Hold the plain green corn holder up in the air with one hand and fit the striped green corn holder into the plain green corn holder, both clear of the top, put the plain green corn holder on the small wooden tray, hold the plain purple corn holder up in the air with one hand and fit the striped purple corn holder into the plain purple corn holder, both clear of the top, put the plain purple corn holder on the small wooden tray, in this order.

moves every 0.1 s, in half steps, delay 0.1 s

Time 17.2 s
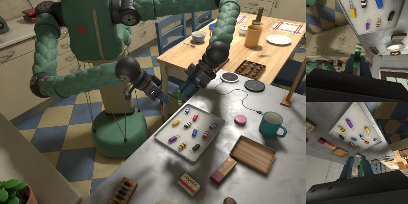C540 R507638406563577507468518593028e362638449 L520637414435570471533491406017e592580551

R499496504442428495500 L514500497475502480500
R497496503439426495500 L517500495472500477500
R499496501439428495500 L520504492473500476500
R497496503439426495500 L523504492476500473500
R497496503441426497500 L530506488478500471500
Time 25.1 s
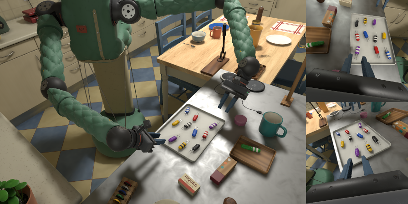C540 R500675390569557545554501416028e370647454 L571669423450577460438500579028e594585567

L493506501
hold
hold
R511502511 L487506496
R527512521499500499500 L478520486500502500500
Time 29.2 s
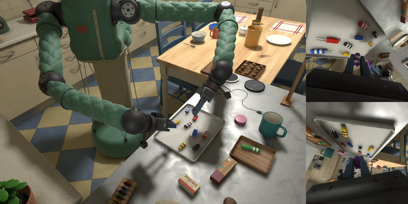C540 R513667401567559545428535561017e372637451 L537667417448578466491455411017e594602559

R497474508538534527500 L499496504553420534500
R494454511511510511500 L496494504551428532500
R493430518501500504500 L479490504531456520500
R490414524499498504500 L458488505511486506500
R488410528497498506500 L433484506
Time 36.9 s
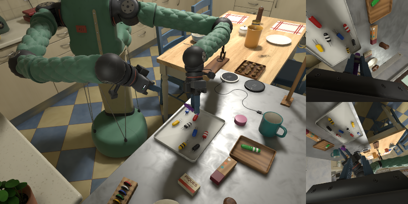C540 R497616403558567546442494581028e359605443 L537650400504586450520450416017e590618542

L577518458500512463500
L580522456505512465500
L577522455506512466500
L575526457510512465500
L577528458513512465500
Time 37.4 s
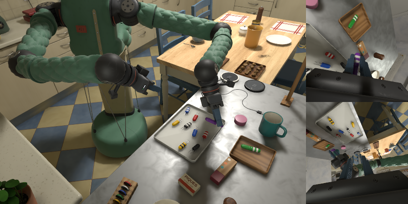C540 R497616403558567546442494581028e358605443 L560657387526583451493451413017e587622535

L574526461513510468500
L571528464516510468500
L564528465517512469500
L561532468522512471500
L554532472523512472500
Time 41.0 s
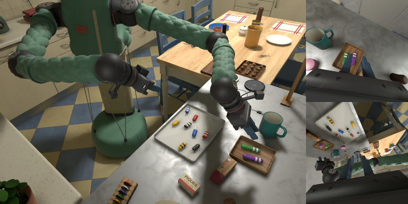C540 R497616403558567546442494581028e358605443 L586653373559576473459499409028e577625512

hold
hold
hold
hold
hold
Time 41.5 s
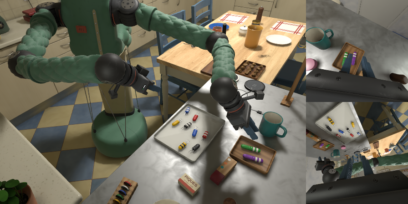C540 R497616403558567546442494581028e358605443 L586653373559576473459499409028e577625512

done
